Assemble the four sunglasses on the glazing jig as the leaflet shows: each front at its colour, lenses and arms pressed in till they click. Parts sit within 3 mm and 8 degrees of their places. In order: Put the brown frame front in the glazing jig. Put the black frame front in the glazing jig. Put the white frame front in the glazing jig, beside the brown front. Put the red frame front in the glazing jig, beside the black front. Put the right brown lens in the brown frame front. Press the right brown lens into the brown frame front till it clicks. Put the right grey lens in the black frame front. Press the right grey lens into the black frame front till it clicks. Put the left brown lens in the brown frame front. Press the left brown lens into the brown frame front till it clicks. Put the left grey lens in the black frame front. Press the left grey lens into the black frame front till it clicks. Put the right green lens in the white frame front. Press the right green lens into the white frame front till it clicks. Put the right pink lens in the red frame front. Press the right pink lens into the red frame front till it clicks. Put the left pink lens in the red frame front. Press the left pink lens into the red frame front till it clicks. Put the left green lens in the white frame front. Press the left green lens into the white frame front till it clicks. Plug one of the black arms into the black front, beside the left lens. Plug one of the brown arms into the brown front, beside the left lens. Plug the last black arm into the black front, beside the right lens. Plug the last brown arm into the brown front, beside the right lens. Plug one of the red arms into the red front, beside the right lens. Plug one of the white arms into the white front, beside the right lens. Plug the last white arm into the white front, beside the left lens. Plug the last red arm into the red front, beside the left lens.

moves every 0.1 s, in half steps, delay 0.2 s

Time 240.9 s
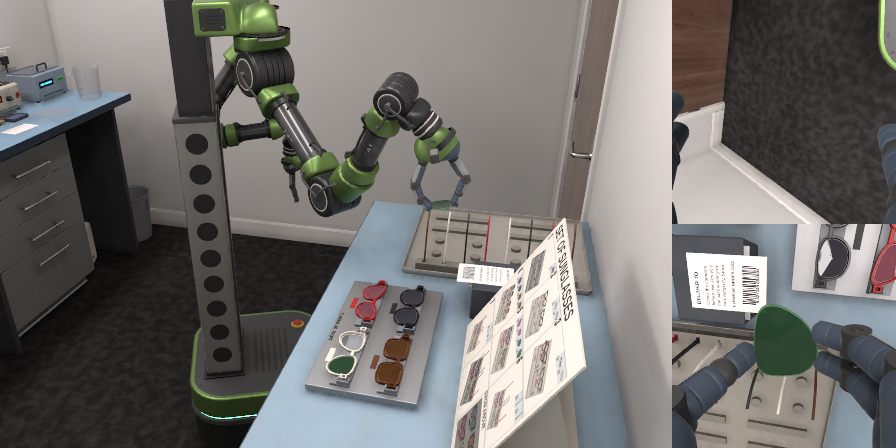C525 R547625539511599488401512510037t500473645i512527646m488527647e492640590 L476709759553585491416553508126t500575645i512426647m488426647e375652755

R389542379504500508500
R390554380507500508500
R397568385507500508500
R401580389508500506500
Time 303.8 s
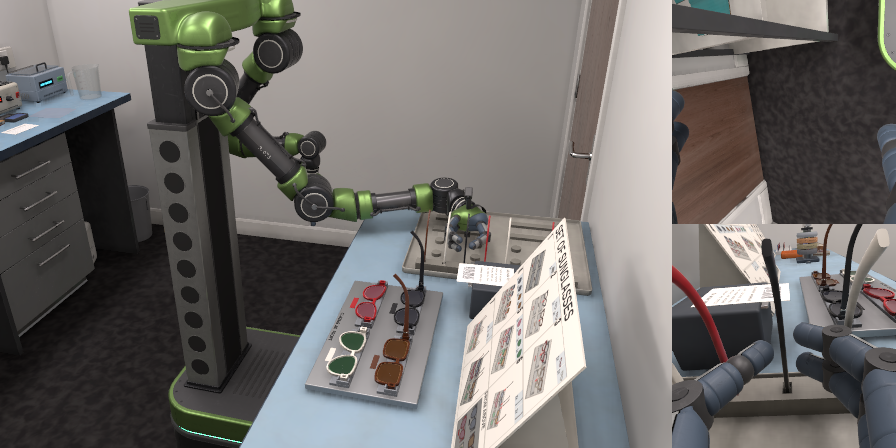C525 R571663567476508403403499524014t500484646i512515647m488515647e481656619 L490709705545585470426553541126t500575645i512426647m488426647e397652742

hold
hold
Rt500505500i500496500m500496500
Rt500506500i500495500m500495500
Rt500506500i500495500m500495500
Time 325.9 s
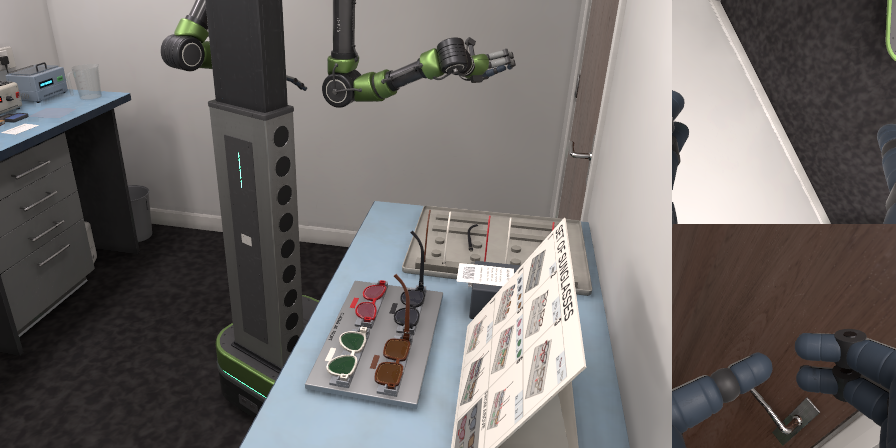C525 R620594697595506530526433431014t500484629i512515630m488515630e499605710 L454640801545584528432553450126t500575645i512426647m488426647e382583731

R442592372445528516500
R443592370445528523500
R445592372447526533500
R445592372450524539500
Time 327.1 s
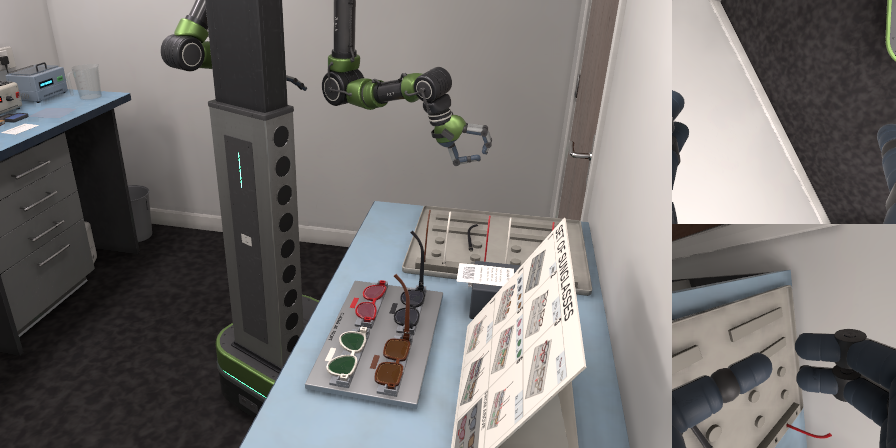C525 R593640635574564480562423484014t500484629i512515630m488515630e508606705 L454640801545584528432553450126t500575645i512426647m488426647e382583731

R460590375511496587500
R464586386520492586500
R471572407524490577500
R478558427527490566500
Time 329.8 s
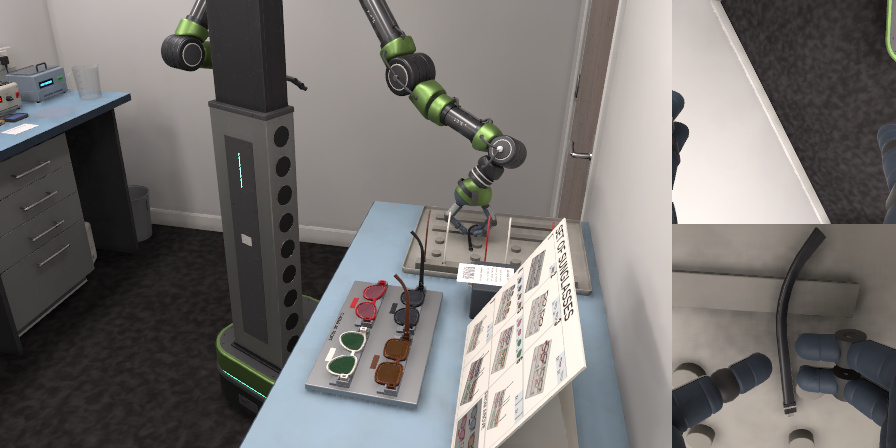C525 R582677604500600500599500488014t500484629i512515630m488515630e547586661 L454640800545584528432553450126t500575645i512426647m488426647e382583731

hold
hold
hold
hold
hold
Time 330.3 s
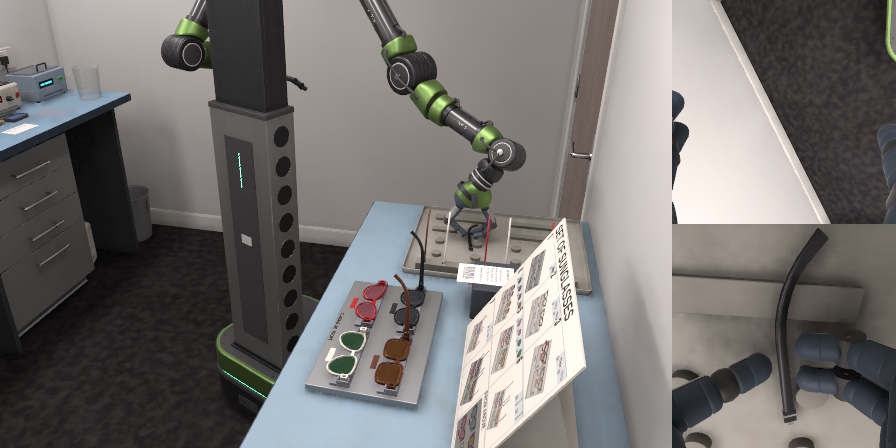C525 R582678604500600500599500488014t500484629i512515630m488515630e548585661 L454640800545584528432553450126t500575645i512426647m488426647e382583731

R499500502
hold
R499502502
hold
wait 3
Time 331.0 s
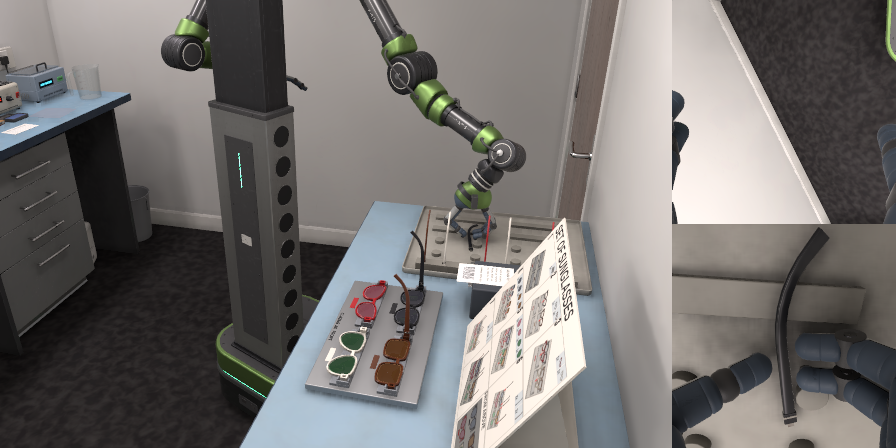C525 R582679604500600500599500488014t500484629i512515630m488515630e548585660 L454640800545584528432553450126t500575645i512426647m488426647e382583731

hold
R499500502
hold
R499500502
R499500502
R499502502
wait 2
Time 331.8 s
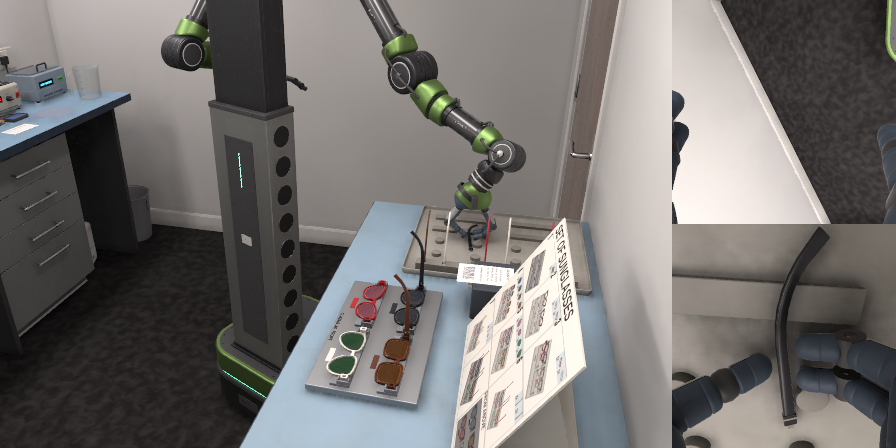C525 R582679604500600500599500488014t500484629i512515630m488515630e548585660 L454640800545584528432553450126t500575645i512426647m488426647e382583731

hold
R498500503
hold
hold
R499500502
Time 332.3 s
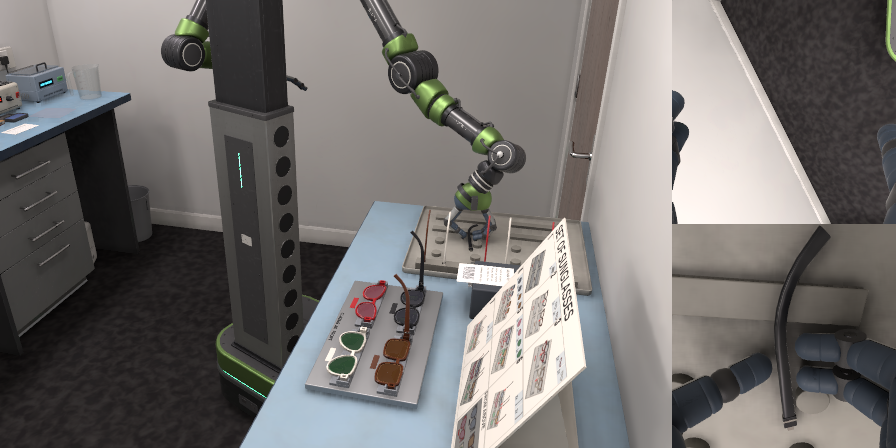C525 R582680604500600500599500488014t500484629i512515630m488515630e548585660 L454640800545584528432553450126t500575645i512426647m488426647e382583731

R499502502
hold
R499502502
hold
R499502502
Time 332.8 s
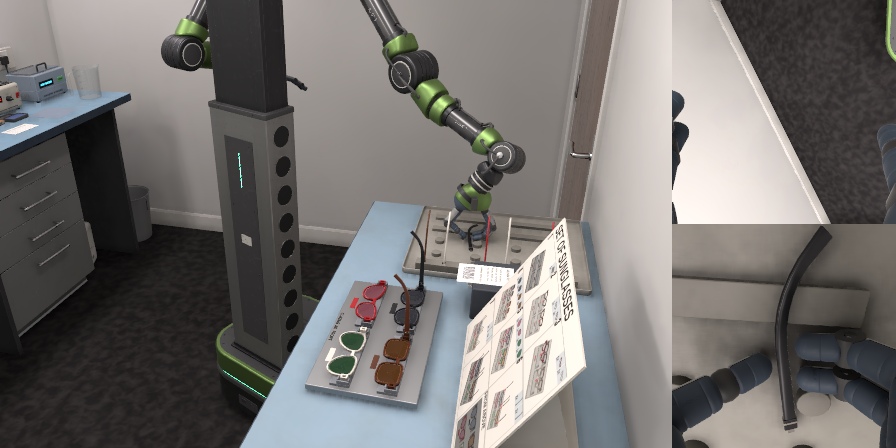C525 R582680604500600500599500488014t500484629i512515630m488515630e549584660 L454640800545584528432553450126t500575645i512426647m488426647e382583731

hold
hold
R500500503
Rt500499501
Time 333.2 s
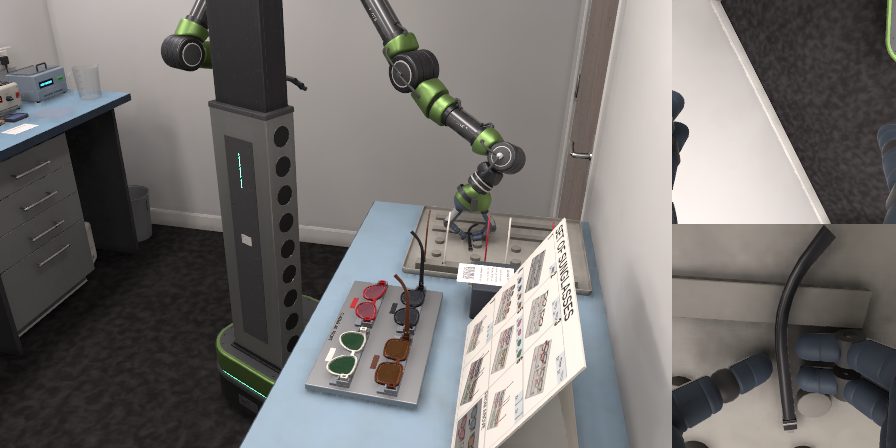C525 R582680604500600500599500488014t500484629i512515630m488515630e549584659 L454640800545584528432553450126t500575645i512426647m488426647e382583731

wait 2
Rt500504500i500495500m500495500
hold
Rt500504500i500495500
Rt500504501i500495500m500495500
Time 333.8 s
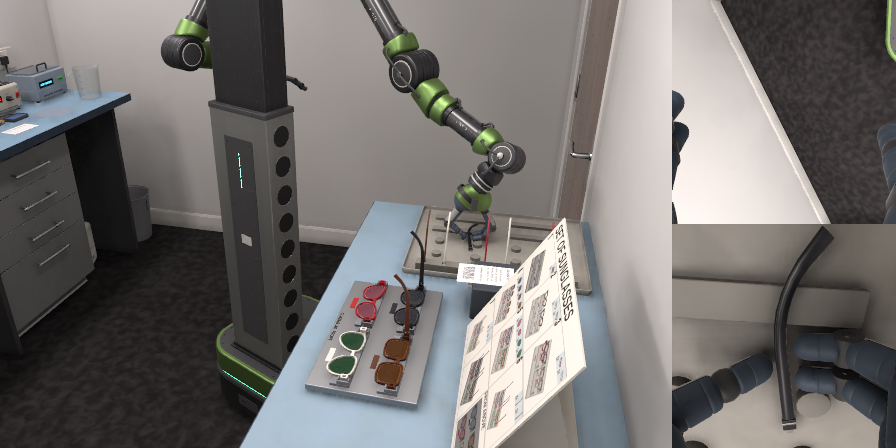C525 R582680604500600500599500488008t500487629i512512631m488512630e549584659 L454640800545584528432553450126t500575645i512426647m488426647e382583731

Rt500499501i500495500m500495500
Rt500501500i500499500m500499500
Rt500504497i500498498m500498498
Rt500507495i500496496m500496496
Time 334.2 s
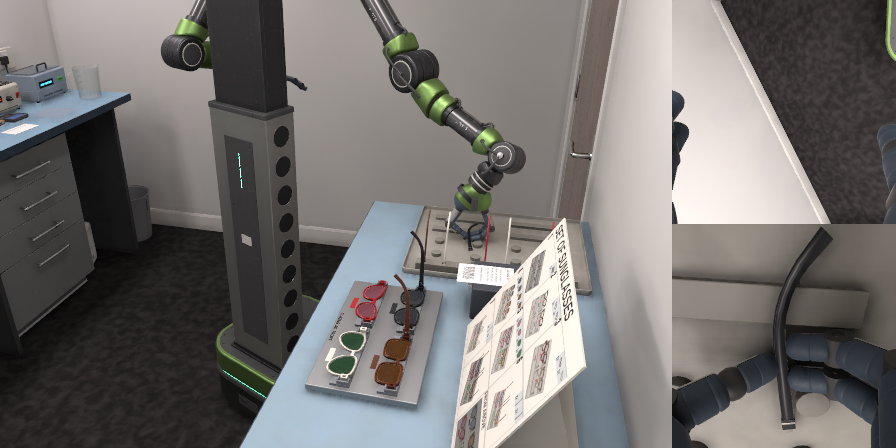C525 R582680604500600500599500488004t500488629i512509631m488509631e549584659 L454640800545584528432553450126t500575645i512426647m488426647e382583731

Rt500508495i500495496
R499498502i500495497m500495497
hold
R499498502t500506497
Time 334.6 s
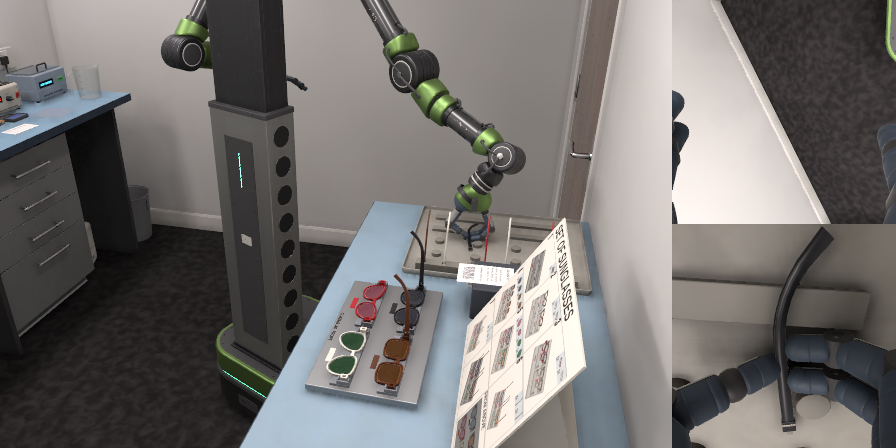C525 R582680604500600500599500488002t500489628i512509630m488509630e549584659 L454640800545584528432553450126t500575645i512426647m488426647e382583731

R499500502
hold
R499502502
hold
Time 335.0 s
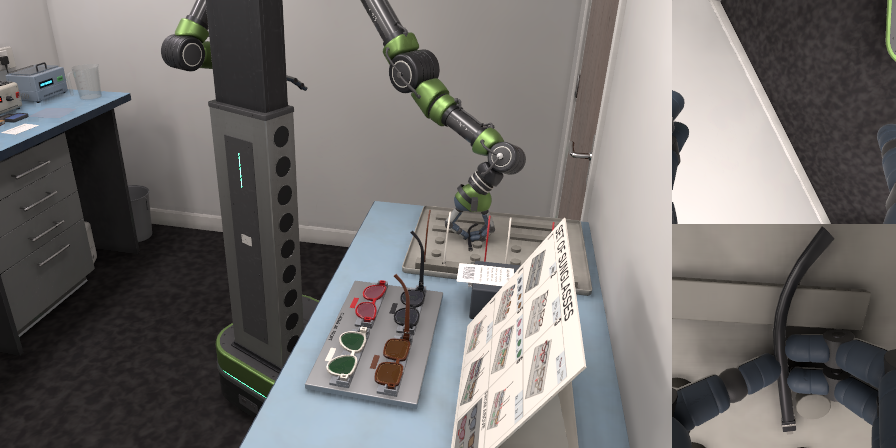C525 R582680604500600500599500488002t500489628i512509630m488509630e549584659 L454640800545584528432553450126t500575645i512426647m488426647e382583731

hold
hold
R499492502
R499484502
R499478502
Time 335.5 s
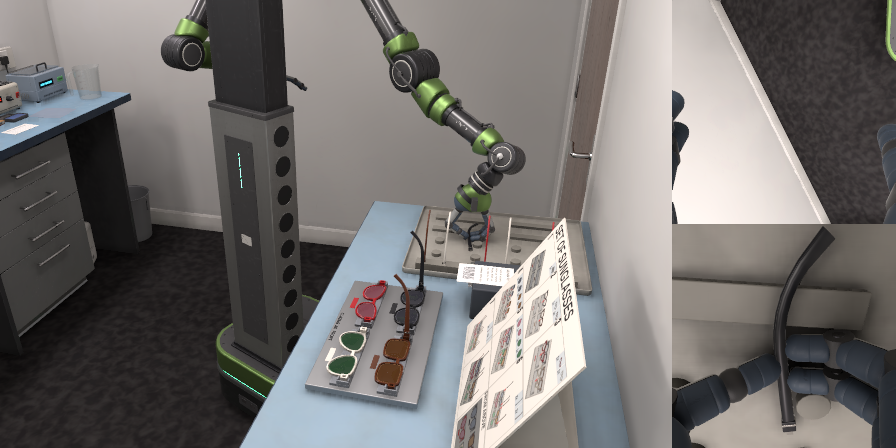C525 R582680604500600500599500488002t500489628i512509630m488509630e549584659 L454640800545584528432553450126t500575645i512426647m488426647e382583731

R498474503
R498472503
R498474503
R499482502
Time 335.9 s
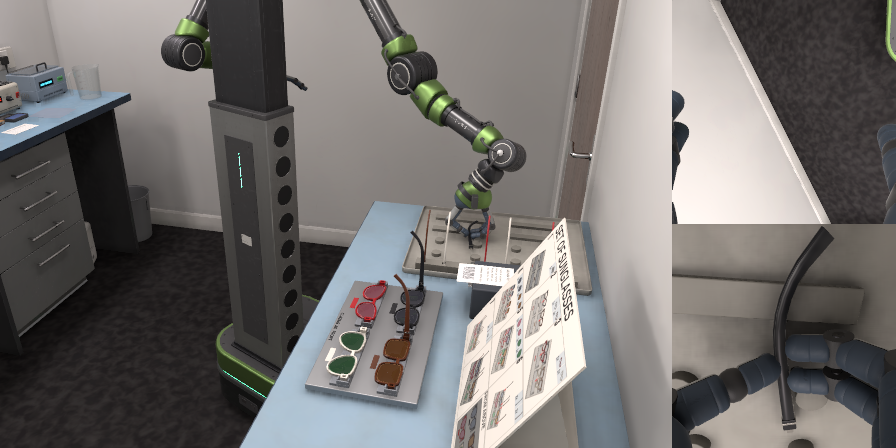C525 R582677604500600500599500488002t500489628i512509630m488509630e547586662 L454640800545584528432553450126t500575645i512426647m488426647e382583731

hold
R499494502
R499496502
hold
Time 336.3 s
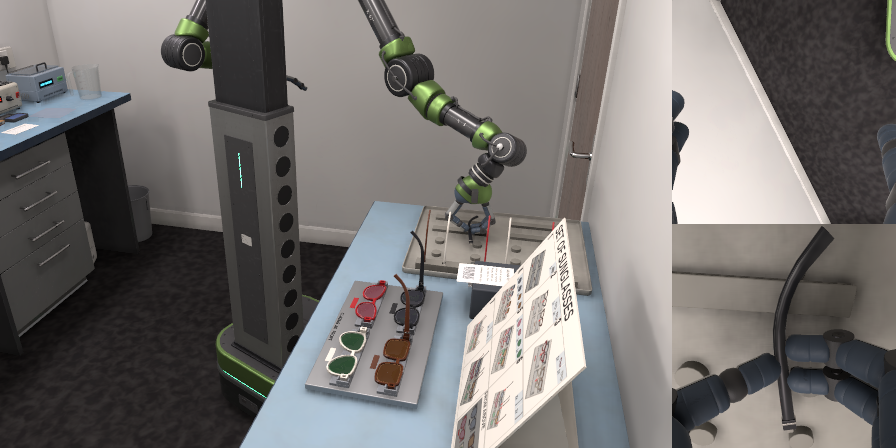C525 R582675604500600500599500488002t500489628i512509630m488509630e546587662 L454640800545584528432553450126t500575645i512426647m488426647e382583731

hold
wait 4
R499484502
R499468502
R498452503
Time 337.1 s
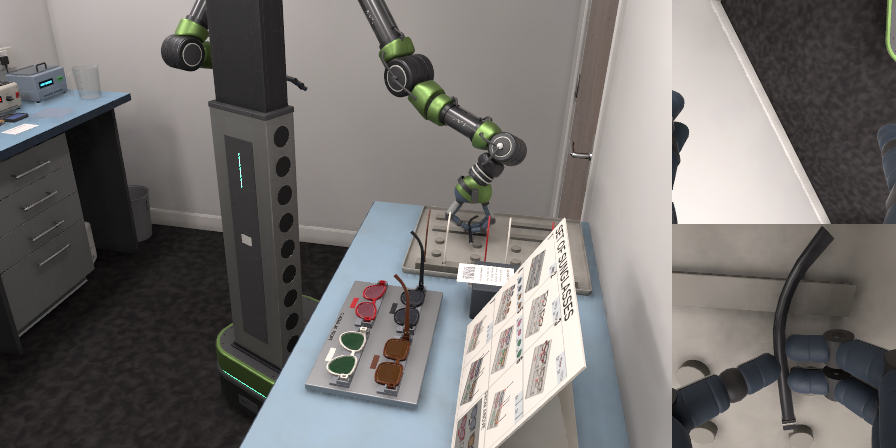C525 R582675604500600500599500488002t500489628i512509630m488509630e546587663 L454640800545584528432553450126t500575645i512426647m488426647e382583731

R498446503500500497500
R505452504496502495500
R514464508492504491500
R535478520483512482500
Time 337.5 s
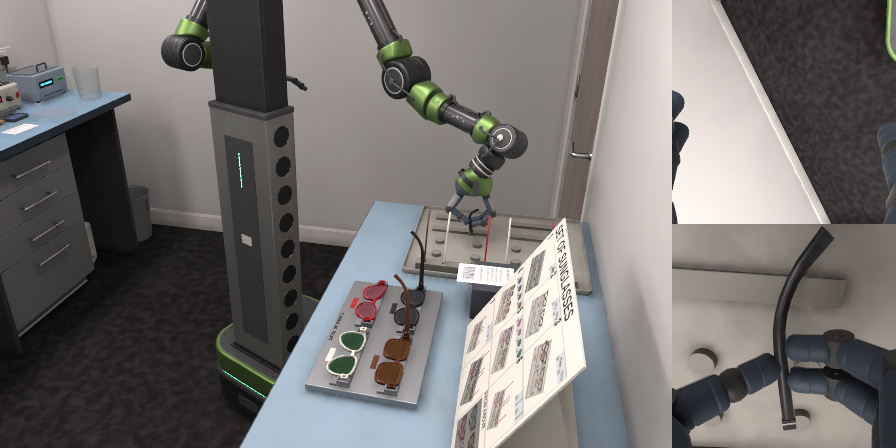C525 R582668604501600500599499488002t500489628i512509630m488509630e543590666 L454640800545584528432553450126t500575645i512426647m488426647e382583731

R553490533476520472500
R569492548471530465500
R575488560469536458500
R576476571470540457500
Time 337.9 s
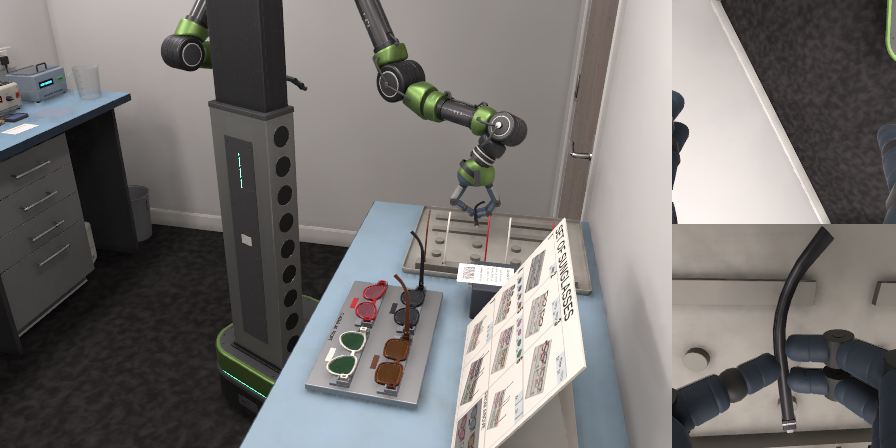C525 R588664607510599490598488482002t500489628i512509630m488509630e540595673 L454640800545584528432553450126t500575645i512426647m488426647e382583731

R573466579473544456500
R571458585476546456500
R566452588479548456500
R560446592480548454500
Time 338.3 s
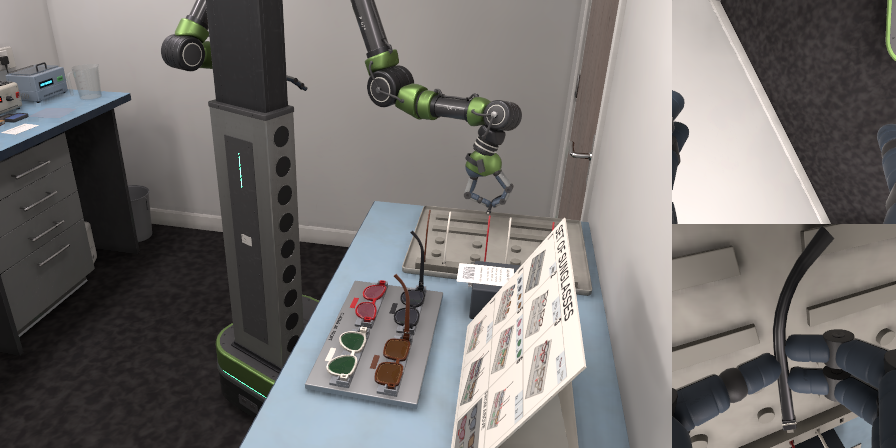C525 R601661618528591469586462465002t500489628i512509630m488509630e533601685 L454640801545584528432553450126t500575645i512426647m488426647e382583731

R556442594484546452500
R552438593485546451500
R549436593489546449500
R544432594490544447500
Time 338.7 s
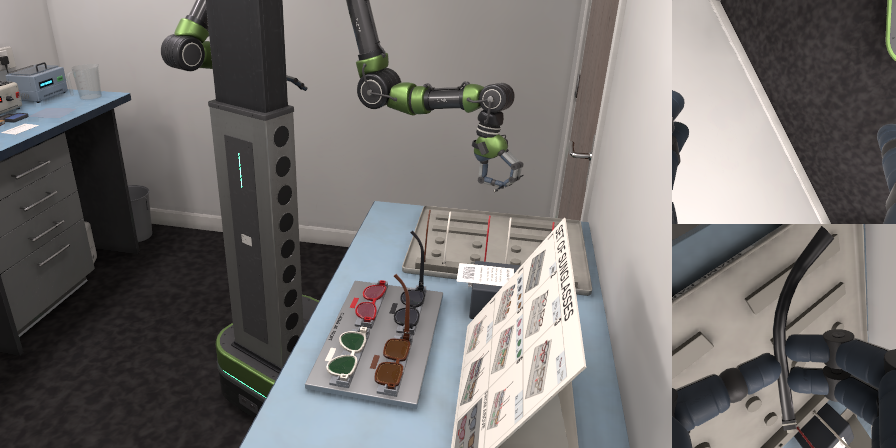C525 R611652632538578451562439451002t500489628i512509630m488509630e526604695 L454640801545585528432553450126t500575645i512426647m488426647e382583731

R541430595493542447500
R538428595494540445500
R536426594498538443500
R532426593500536442500
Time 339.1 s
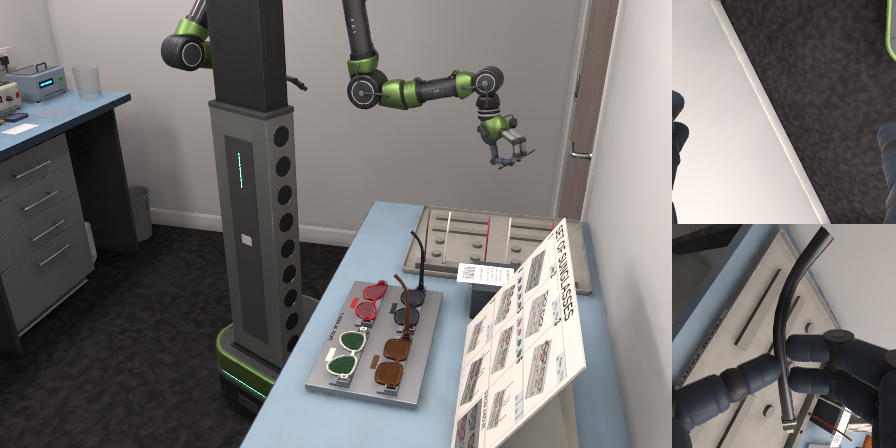C525 R619641646544563436529423444002t500490628i512509630m488509630e519605701 L454640801545585528432553450126t500575645i512426647m488426647e382583731

R529424593501536440500
R526422594505532438500
R522422593508530438500
R520420591509526436500
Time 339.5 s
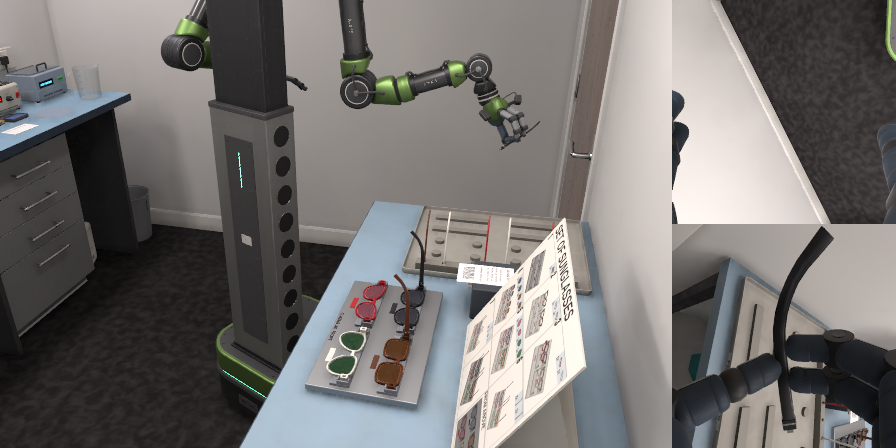C525 R625628661547548426491419442002t500490628i512509630m488509630e513606704 L454640801545585528432553450126t500575645i512426647m488426647e382583731

R516420591510524437500
R514418589512522436500
R512416590514518435500
R510418589516516434500
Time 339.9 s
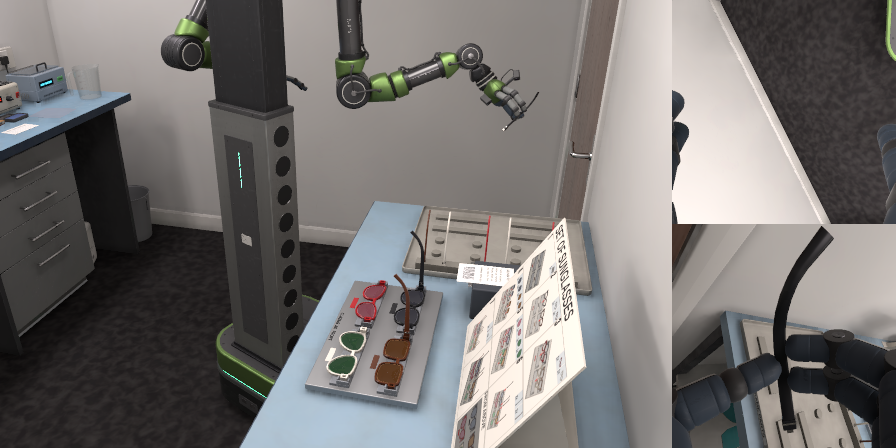C525 R628615675549535420456431443002t500490628i512509630m488509630e509606705 L454640801545585528432553450126t500575645i512426647m488426647e382583731

R509416587516512434500
R506416588518510433500
R504414586520506435500
R502416582519504436500
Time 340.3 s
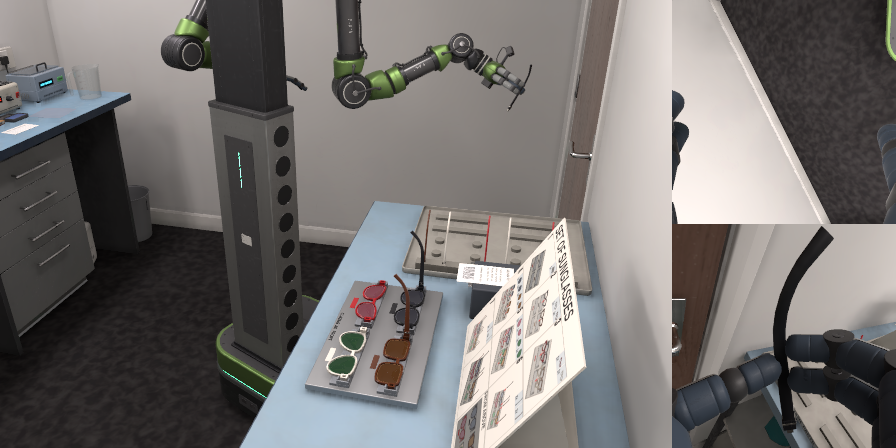C525 R630602689552523418430457443002t500490628i512509630m488509630e509606705 L454640801545585528432553450126t500575645i512426647m488426647e382583731

R500424576517502442500
R499438560513500454500
R499454544510498467500
R499472524506498479500
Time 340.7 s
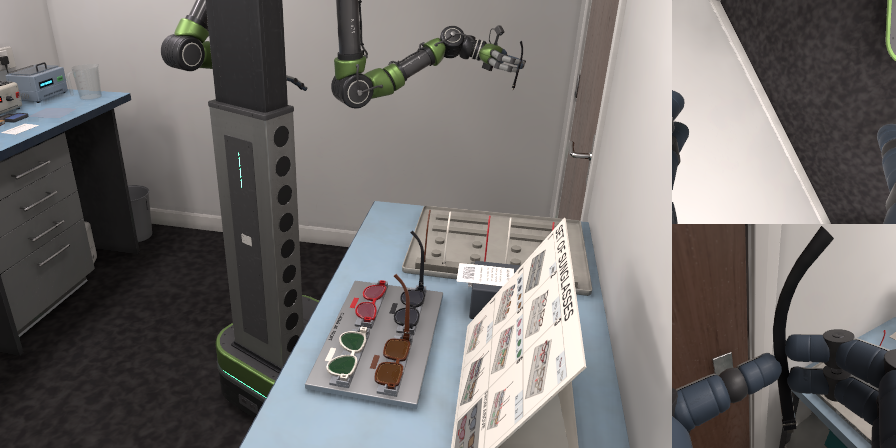C525 R631589702556513418419489443002t500490628i512509630m488509630e510606705 L454640801545585528432553450126t500575645i512426647m488426647e382583731

hold
R499496502501500496500
hold
hold
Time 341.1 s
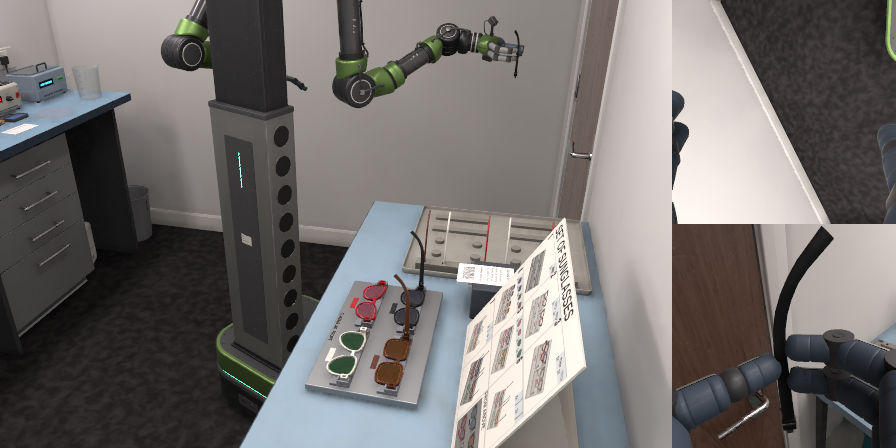C525 R631584707558509419419500442002t500490628i512509630m488509630e511606706 L454640801545585528432553450126t500575645i512426647m488426647e382583731

hold
R499498502t500505498i500494497m500494497
hold
B498498495
B493496486
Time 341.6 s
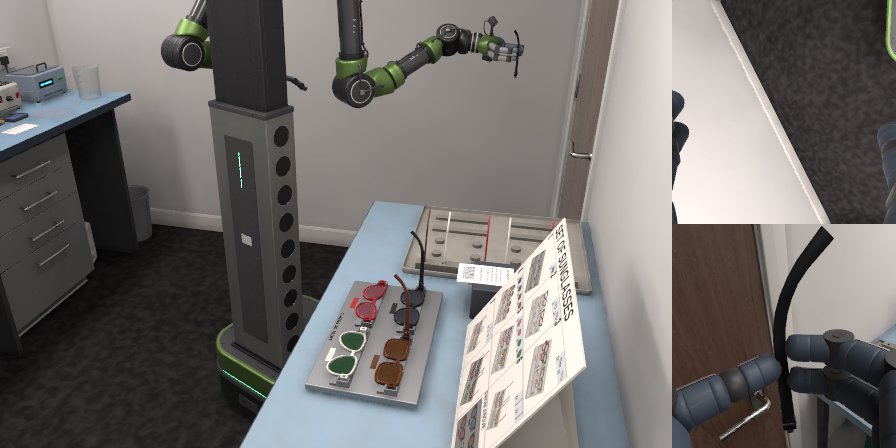C525 R631584707558509419419500442002t500489628i512509630m488509630e511606706 L454640801545584528432553450126t500575645i512426647m488426647e382583731

B488493475
B483490465
B479487456
B474485448
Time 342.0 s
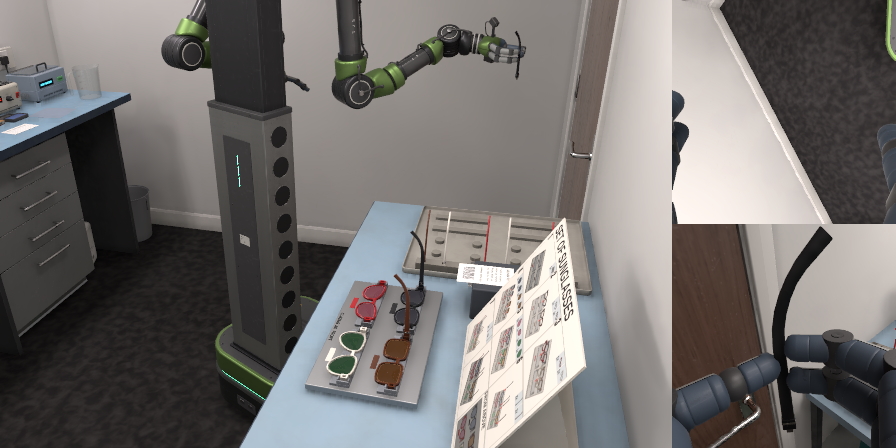C525 R629584695553509416416500446002t500489628i512509630m488508630e508606697 L458640797547585526429553453126t500575645i512426647m488426647e382583730

R499500494 B471483440
B468482434
B465481428
B462479424
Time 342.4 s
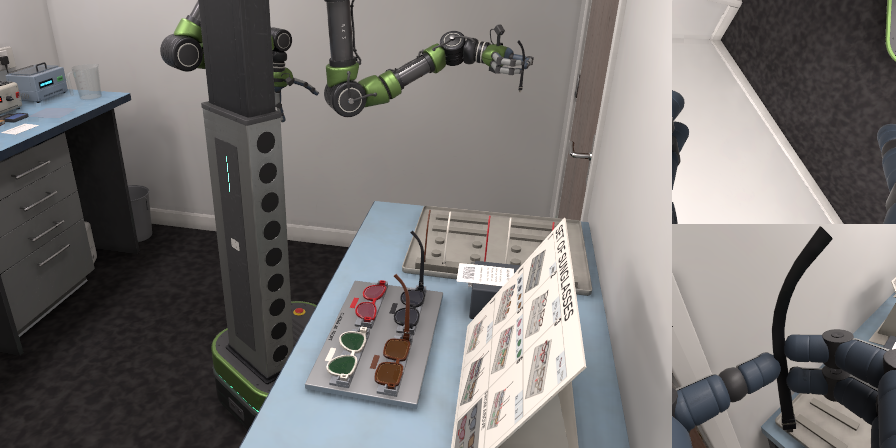C525 R619584652539509408408500461002t500489628i512509630m488508630e500606674 L467640782550585518423553466126t500575645i512426647m488426647e381583729

B461478421
B460478419
B460479419
B461479420
